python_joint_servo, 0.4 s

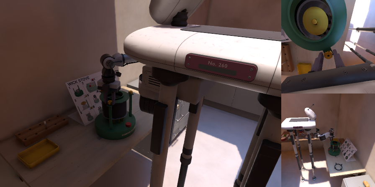R joints 81 109 -77 139 -68 85 129, 542 -42 244, 0 -1 -100, -94 -33 0, 32. Torso joints 686. Base. Camera -98 585 725, 52 -74 -44, -81 -59 3
arm.servo_j([1.421, 1.895, -1.341, 2.420, -1.191, 1.478, 2.254])
arm.gripper.move(0.032)
torso.move(0.686)
base.move(0.000, 0.000, 0.000)

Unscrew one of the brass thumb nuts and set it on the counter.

arm.servo_j([1.427, 1.917, -1.346, 2.418, -1.180, 1.457, 2.791])
arm.gripper.move(0.000)
